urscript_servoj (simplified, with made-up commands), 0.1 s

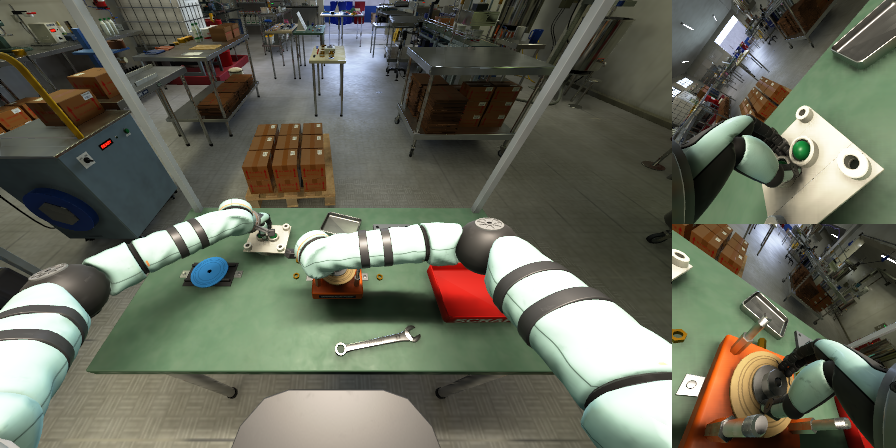R joints 76 20 -83 95 83 -125 164, 462 -3 73, 1 -1 -100, 86 -50 1, 44, tips 13 11 105, 18 67 106, 3 67 106. L joints 55 48 -60 82 57 -63 69, 597 226 41, 0 0 -100, -100 4 0, 15, tips 13 -26 104, 17 -50 104, 4 -56 105. Torso joints 290. Base. Head 0 42. Camera 118 2 599, 69 0 -73, 0 -100 0
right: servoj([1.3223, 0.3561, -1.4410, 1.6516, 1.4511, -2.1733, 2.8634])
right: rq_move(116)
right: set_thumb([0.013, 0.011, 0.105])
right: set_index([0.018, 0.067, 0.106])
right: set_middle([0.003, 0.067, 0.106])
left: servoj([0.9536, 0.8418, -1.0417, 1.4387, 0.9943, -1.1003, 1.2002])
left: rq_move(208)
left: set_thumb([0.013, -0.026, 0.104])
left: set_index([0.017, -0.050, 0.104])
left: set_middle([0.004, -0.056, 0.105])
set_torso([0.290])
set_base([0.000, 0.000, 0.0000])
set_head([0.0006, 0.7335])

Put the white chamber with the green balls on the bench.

right: rq_move(114)
left: servoj([0.9549, 0.8394, -1.0419, 1.4375, 0.9948, -1.1023, 1.2012])
left: rq_move(213)
left: set_thumb([0.014, -0.025, 0.104])
left: set_middle([0.004, -0.057, 0.105])
